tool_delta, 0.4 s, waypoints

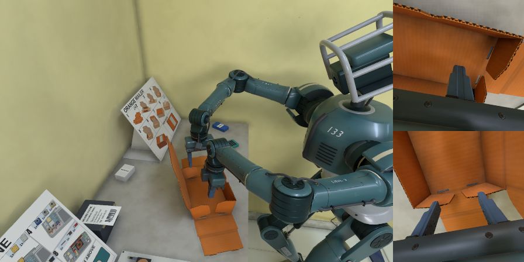R 1 661 806, 0 100 -5, -98 -1 -20, 68. L 40 688 658, -10 99 -1, 20 1 -98, 0. Base. Camera 742, -1 53 85, 100 2 0

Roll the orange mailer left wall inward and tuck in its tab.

R500500515501500500501 L491564440506507499501 B500500500
